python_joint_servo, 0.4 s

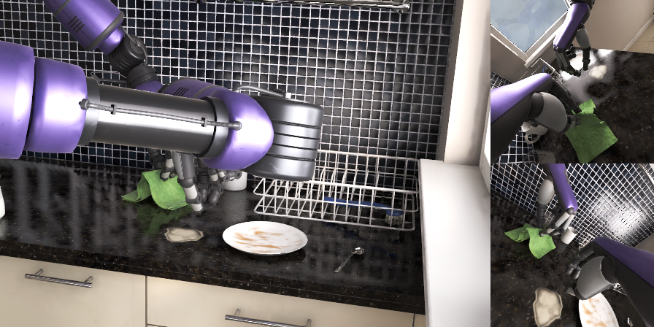R joints 82 9 -95 97 -148 61 -109, 739 202 75, 18 12 -98, 82 53 21, 22, tips 26 58 218, 41 106 219, 11 106 219, -17 70 116, -38 68 104. L joints -49 139 15 97 2 27 91, 745 427 88, 0 0 -100, -47 88 0, 0, tips 25 -65 218, 42 -90 220, 10 -93 220, -18 -75 98, -39 -74 89. Torso joints 507. Camera -12 -1170 614, 52 81 -27, 85 -53 4
right.servo_j([1.426, 0.154, -1.664, 1.697, -2.575, 1.065, -1.897])
right.gripper.move(0.022)
right.move_thumb(0.026, 0.058, 0.218)
right.move_index(0.041, 0.106, 0.219)
right.move_middle(0.011, 0.106, 0.219)
right.move_ring(-0.017, 0.070, 0.116)
right.move_little(-0.038, 0.068, 0.104)
left.servo_j([-0.849, 2.433, 0.253, 1.691, 0.027, 0.472, 1.595])
left.gripper.move(0.000)
left.move_thumb(0.025, -0.065, 0.218)
left.move_index(0.042, -0.090, 0.220)
left.move_middle(0.010, -0.093, 0.220)
left.move_ring(-0.018, -0.075, 0.098)
left.move_little(-0.039, -0.074, 0.089)
torso.move(0.507)

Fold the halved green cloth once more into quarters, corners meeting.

right.servo_j([1.426, 0.154, -1.663, 1.699, -2.577, 1.067, -1.896])
right.move_thumb(0.027, 0.058, 0.218)
right.move_middle(0.011, 0.107, 0.219)
right.move_little(-0.037, 0.068, 0.103)
left.servo_j([-0.752, 2.416, 0.268, 1.699, -0.102, 0.550, 1.758])
left.move_thumb(0.029, -0.089, 0.210)
left.move_index(0.039, -0.079, 0.216)
left.move_middle(0.010, -0.082, 0.214)
left.move_ring(-0.018, -0.075, 0.097)
left.move_little(-0.038, -0.073, 0.089)
